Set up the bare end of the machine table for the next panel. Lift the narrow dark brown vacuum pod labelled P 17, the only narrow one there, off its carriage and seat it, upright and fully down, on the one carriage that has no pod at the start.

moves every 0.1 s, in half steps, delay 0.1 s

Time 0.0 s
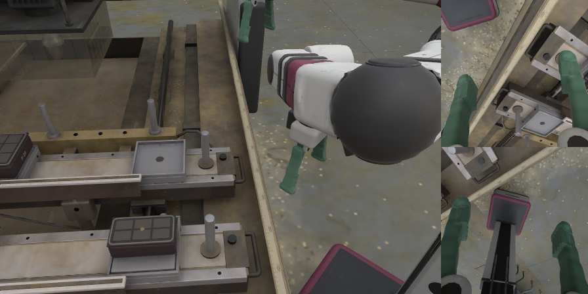C540 R523586465500600500566500575100e581550467 L540615368500600500434500425100e534540313

hold
L502500502
L506500508504498496500
L514498518510494490500
L522496530516492484500
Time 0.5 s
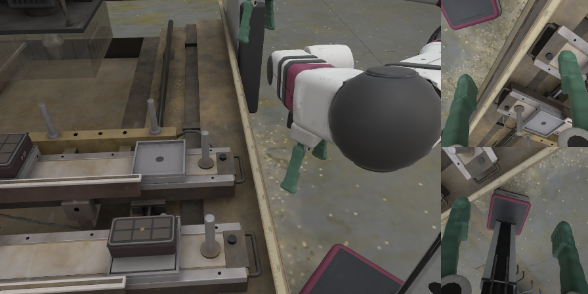C540 R523586465500600500566500575100e581550467 L541615370502600502435503424100e534542312

L530492544522488478500
L532486558528482472500
L530478570534476468500e506530488
L526468580540470464500e508522488
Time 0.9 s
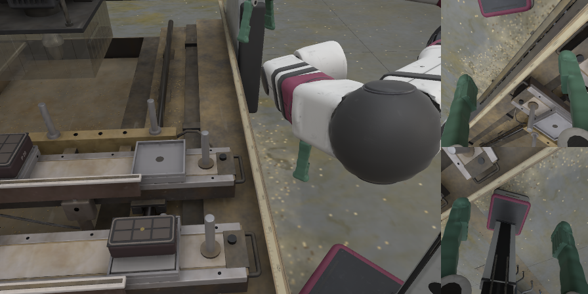C540 R523586465500600500566500575100e581550467 L547612380520596521447528420100e535545311

L512454590546464462500
L492440596550456458500
L466430594554446456500
L434424584554438456500
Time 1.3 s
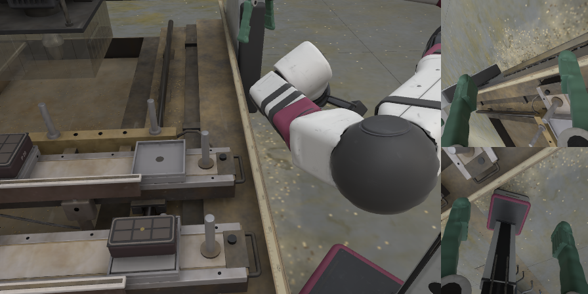C540 R523586465500600500566500575100e581550467 L548601400534573559486566426100e536553309

L396424566552428454500
L362434542550418452500
L332456510544410452500
L308480472540402450500
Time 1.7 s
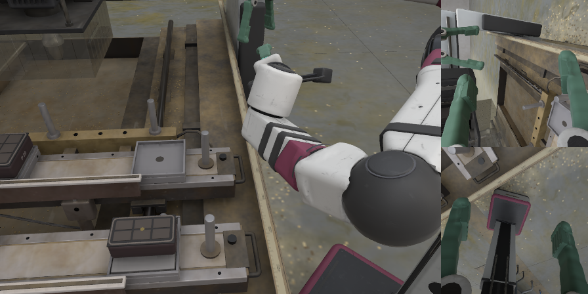C540 R523586465500600500566500575100e581550467 L523585413509536593547581464100e540560306

L296506436534396448500
L306524414526398450500
L332524410524406456500
L362520414522414460500
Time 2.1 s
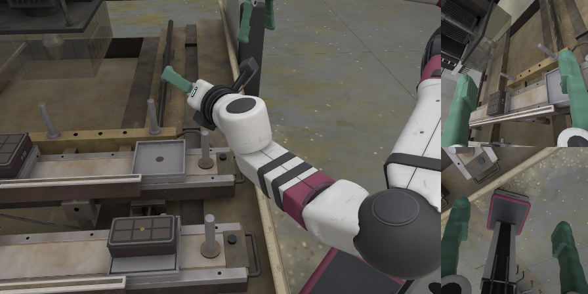C540 R523586465500600500566500575100e581550467 L481587399451523584577556530100e544571304

L390522418518420460500
L412526420516426460500
L434536426516432460500
L456544432514436458500
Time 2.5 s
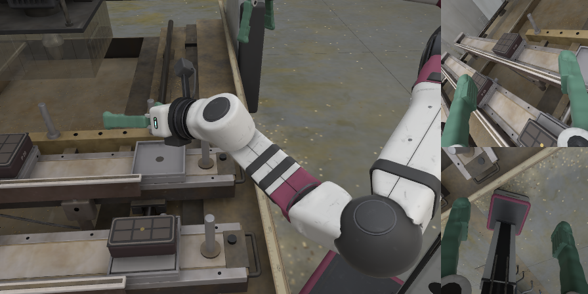C540 R523586465500600500566500575100e581550467 L457592382420535550559526576100e542578308

L476550440512442458500
L494552450510450458500
L508550458506456458500
L516546468504462460500
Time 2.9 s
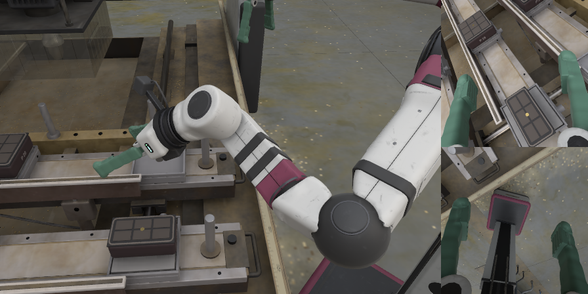C540 R523586465500600500566500575100e581550467 L453604370421558520528504596100e538584314

L524542478502468464500
L528536484500472466500
L528528488500478470500
L526522492500482476500
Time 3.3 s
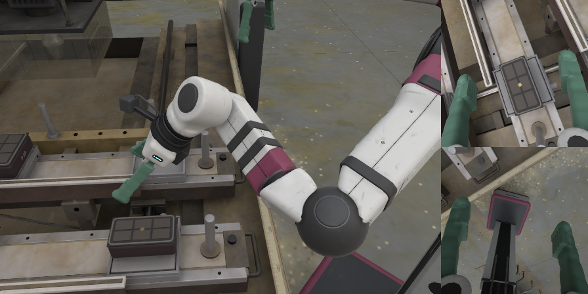C540 R523586465500600500566500575100e581550467 L458613365437578505505499600100e535587320

L524518494498486480500
L518512496498490484500
L512508498500494488500
L508504500
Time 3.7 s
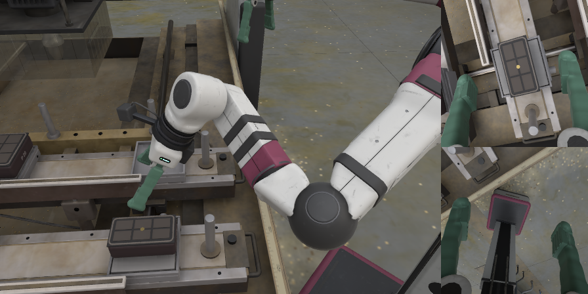C540 R523586465500600500566500575100e581550467 L462616364448586498496499600100e533589323

hold
L500498498498500498500
hold
L500500502500500500500
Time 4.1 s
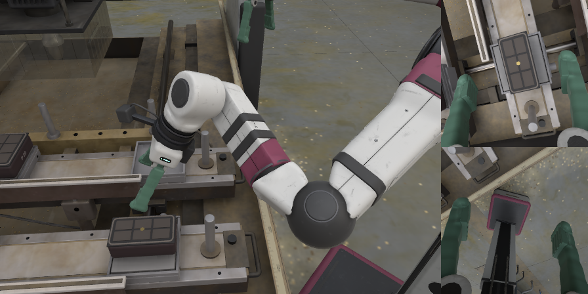C540 R523586465500600500566500575100e581550467 L463617363450587497495500600100e533588324

hold
R502510500e500510500 L502508500e502508498
R502524500e500526500 L502524500e502524498
R500538500e500540500 L500538500e500538500
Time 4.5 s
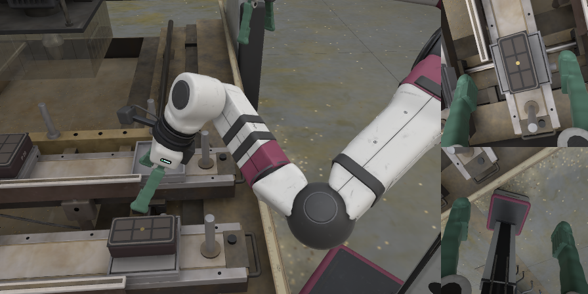C540 R524588465500600500566500575100e581551467 L463618363450587498495500600100e533589324

R500550500e500550500 L498550500e502548502
R500552500e500550500 L498552500e504550504
R500542500e500542500 L500544500e502544502
R500538500e500538500 L502538500e500540500
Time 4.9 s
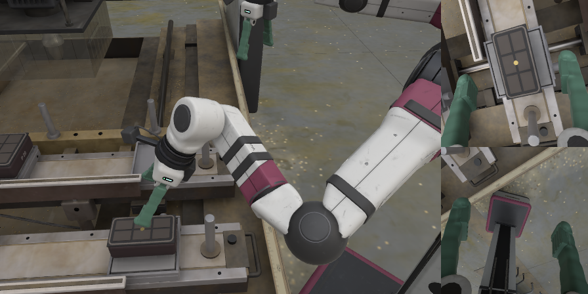C540 R523599465500600500566500575100e581561467 L463629363450587498495500600100e533599324

R502538500e500540500 L502538500e500540500
R502536500e500538500 L500536500e500538500
R500536500e500536500 L500534500e500536498
R500534500e500532500 L500532500e498534498
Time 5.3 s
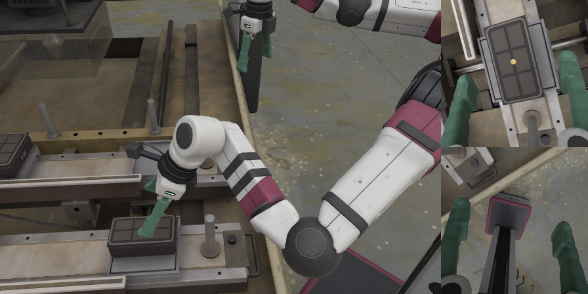C540 R523607465500600500566500575100e581570467 L463638363450587498495500600100e533608324

R500524500e500524500 L500524500e496526496
hold
hold
hold
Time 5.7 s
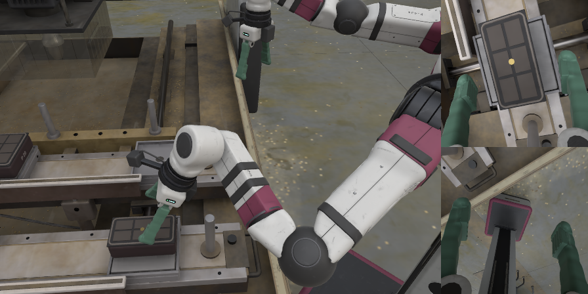C540 R523611465500600500566500575100e581575467 L463642363450587498495500600100e533613324

hold
hold
L500508498
L498518494
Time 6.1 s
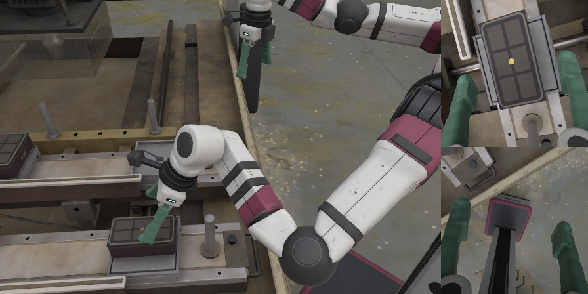C540 R523611465500600500566500575100e581575467 L463642363450587498495500600100e533613324

L490530494
L482542496500498500500
L478544496500498502500
L476542498
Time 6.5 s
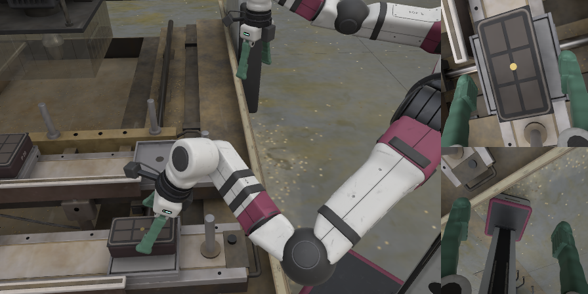C540 R523611465500600500566500575100e581575467 L460649362450587497494500600100e534618326

L478538500
L484532498
L488522498
L492512500
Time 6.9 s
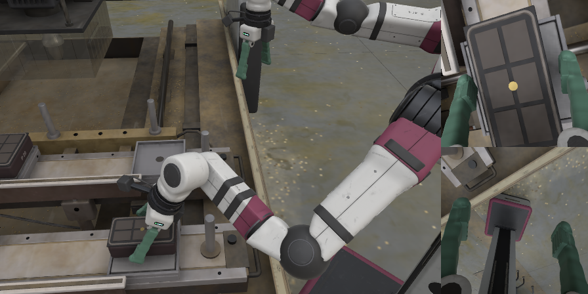C540 R523611465500600500566500575100e581575467 L456657362450587497494500600100e535624332

L498506500
L500502500
hold
L500500500500500500460
L500500500500500500460
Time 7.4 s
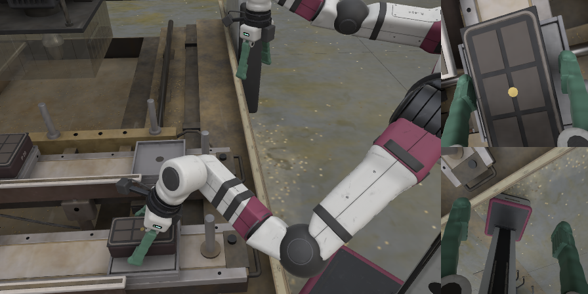C540 R523611465500600500566500575100e581575467 L455659362450586497494500600100e535625333

L500498500500500500460
hold
L500500500500500500460
L500500500500500500460
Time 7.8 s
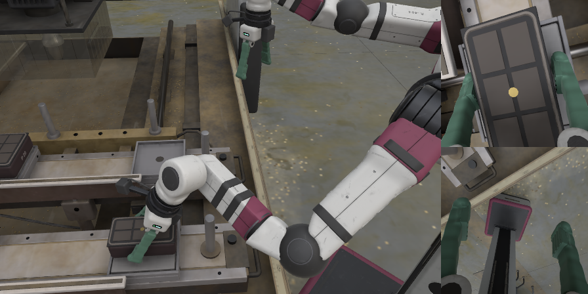C540 R523611465500600500566500575100e581575467 L455658362450586497494500600085e535625333

L500500500500500500490
L500500500500500500490
L500500500500500500490
hold
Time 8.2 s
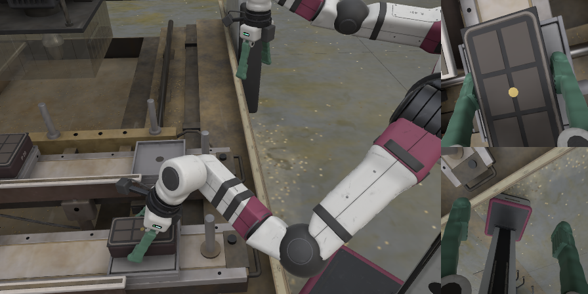C540 R523611465500600500566500575100e581575467 L455658362450586497494500600084e535625333

hold
hold
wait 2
L500492500
L500482500
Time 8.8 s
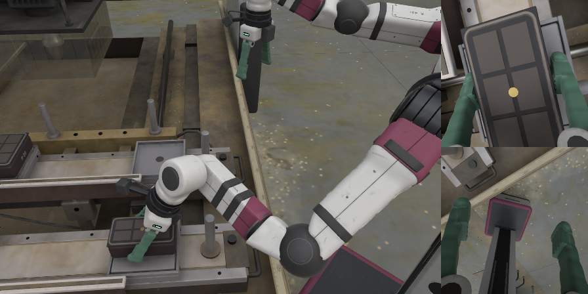C540 R523611465500600500566500575100e581575467 L455658362450586497494500600084e535625333

L500466502
L502452506
L504438526
L502436548
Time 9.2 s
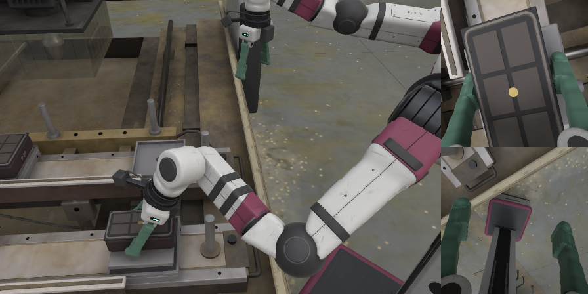C540 R523612465500600500566500575100e581575467 L454652363450587497494500600084e533622332

L500454574
L498478594
L496490604
L498492604
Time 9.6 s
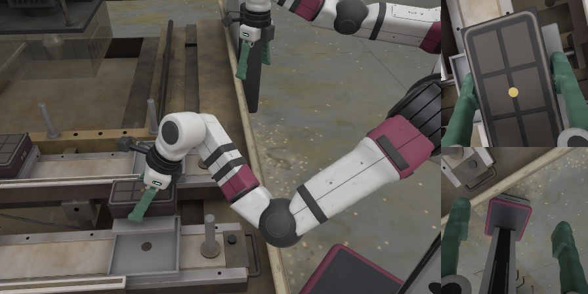C540 R523612465500600500566500575100e581575467 L454644380450587497494500600084e528624347

L500492602
L500494600
L500494602
L500494602
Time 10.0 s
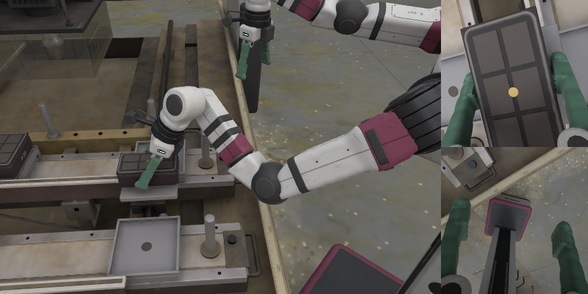C540 R523612465500600500566500575100e581575467 L454644402450587497494500600084e527626373

L500494602
L500496598
R504498500 L500500586
L500506572
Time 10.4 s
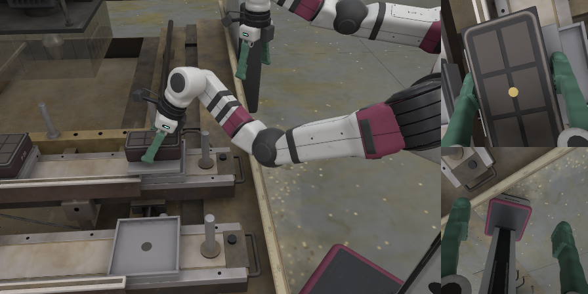C540 R523612465500600500566500575100e581575467 L453645424450587496494501600084e529619393

L500516552
L500522532
L502522514
L502512502
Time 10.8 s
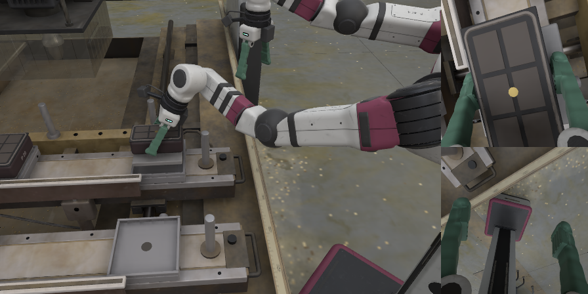C540 R523612465500600500566500575100e581575467 L453650434450587497494501600084e530614403

L502504498
hold
hold
hold
hold
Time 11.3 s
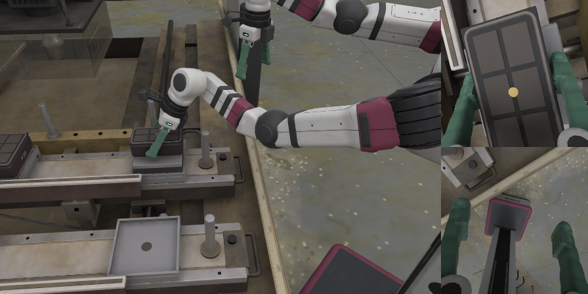C540 R523612465500600500566500575100e581575467 L453652434450586497494500600084e531614403

hold
L504492500
L506492500
hold
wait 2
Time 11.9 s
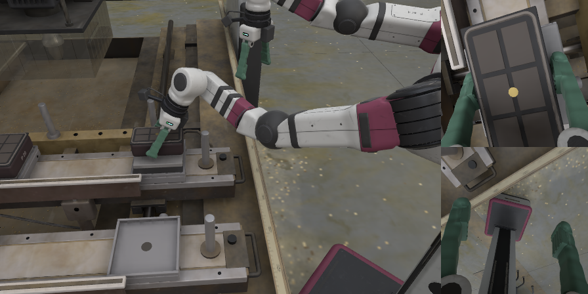C540 R523612465500600500566500575100e581575467 L453652434450586497494500600084e531615403

L502496500
L502500500
L502502500
L504504500
L504504500
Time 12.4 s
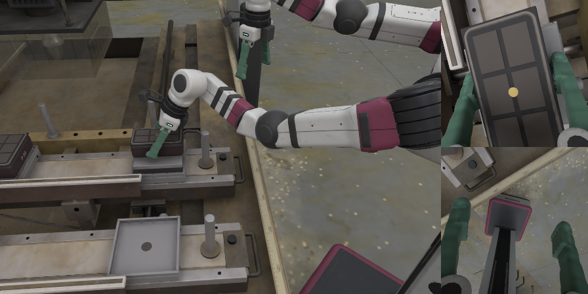C540 R523612465500600500566500575100e581575467 L453653434450586497494500600084e531615403

L504504500
L502504500
L502504498
L504504500
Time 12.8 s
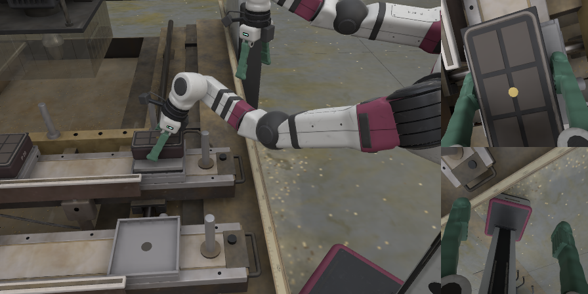C540 R523612465500600500566500575100e581575467 L453655434450586497494500600084e531615403

L504504500
L504506500
L502494500
hold
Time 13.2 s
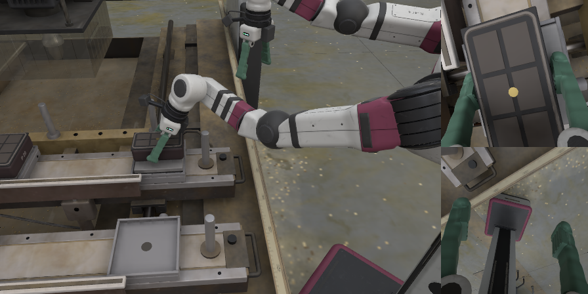C540 R523611465500600500566500575100e581575467 L453656434450587497494500600084e531615403

hold
hold
hold
hold
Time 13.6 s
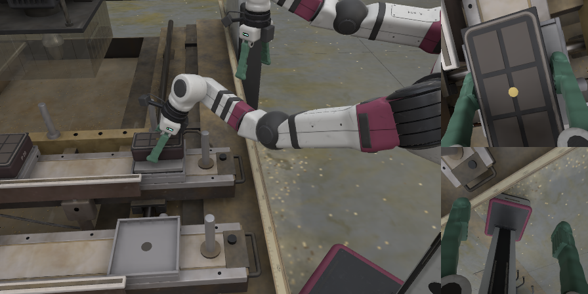C540 R523612465500600500566500575100e581575467 L453656434450587497494500600084e532615403

hold
L502492500
L500490500500500502500
L500490500
L500492498
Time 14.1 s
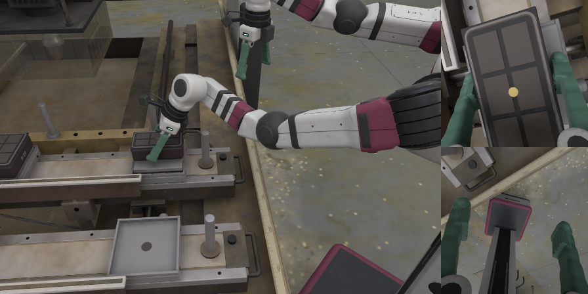C540 R523612465500600500566500575100e581575467 L453655434449586497494500600084e532615403

L500496498
L502502500
L504504500
L504504500
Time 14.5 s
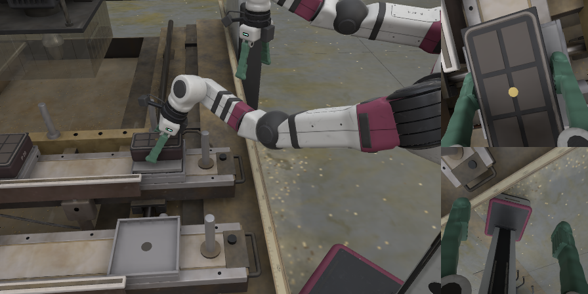C540 R523612465500600500566500575100e581575467 L452656434449586497494500600084e531615403

L502502500
L502502500
L504502500
L504502500
